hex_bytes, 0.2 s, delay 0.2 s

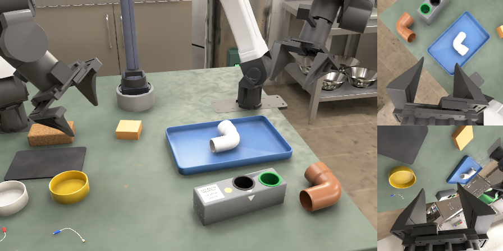R -205 355 605, 58 81 9, 45 -41 80, 75. L 207 324 705, -34 82 -45, -76 4 65, 72. Camera 478, 0 53 85, 100 0 0

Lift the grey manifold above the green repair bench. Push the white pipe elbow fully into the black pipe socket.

6737C68707B47CE6E500085784F8767417EAA3B147
